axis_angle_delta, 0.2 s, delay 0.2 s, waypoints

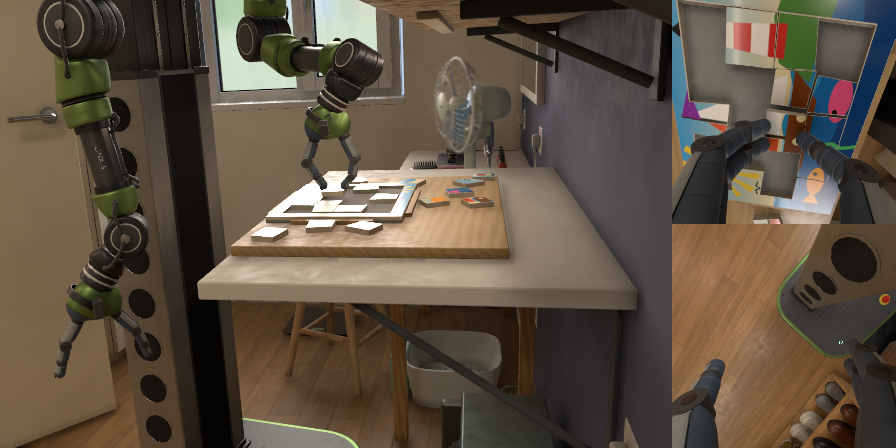R -105 -266 669, -8 11 -99, 67 74 3, 126, tips 0 -75 146, 12 74 147, -12 74 147. L 223 76 927, 5 1 -100, -98 -17 -5, 27, tips 0 22 145, 12 -23 147, -12 -23 147. Base. Camera 669 -1126 1166, -34 91 -25, 94 33 -5

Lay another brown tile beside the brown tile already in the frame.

right position: 0.0 0.0 0.0; rotation: 0.33 -0.88 -0.34 0.7; index: 0.0 0.0 0.0; middle: 0.0 0.0 0.0
left position: 0.1 -0.2 -1.4; gripper: 1.2; thumb: 0.0 -1.4 -0.5; index: 0.0 1.1 -0.3; middle: 0.0 1.1 -0.3
base: 0.0 0.0 0.0
